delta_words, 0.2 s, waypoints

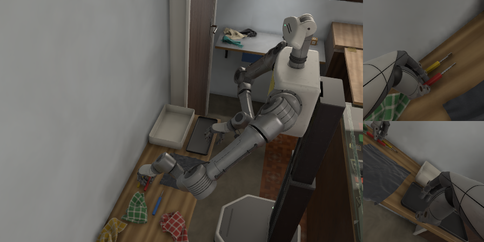R 191 1289 1296, -17 99 5, -94 -17 28, 34, tips 15 26 134, 25 76 135, 7 76 135, -11 76 131. L -159 1345 1061, 0 100 0, 94 0 -34, 7, tips 17 -38 134, 25 -62 135, 7 -62 135, -12 -60 132. Base. Camera 1371, 1 66 75, 100 -1 0

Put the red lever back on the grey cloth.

R right 0 open 1t500500500i500500500m500500500 L right 3 up 15 close 7t501486496i499508497m500502499r500502499 B500500500
